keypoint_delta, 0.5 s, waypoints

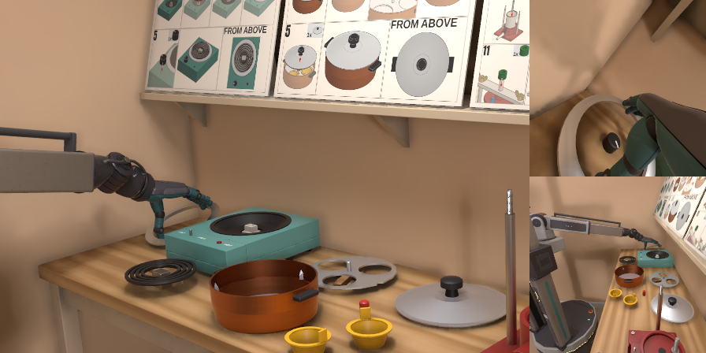R -232 480 1765, 24 94 24, 66 -34 67, 93, tips 14 -12 120, 23 121 110, 4 116 119, -14 123 111, -29 112 91. Base. Camera 520, -2 22 98, 100 8 0

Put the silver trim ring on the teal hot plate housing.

R526443526449483450457544459t501491496i500500499m500519492r500499500l501501499 B500500500
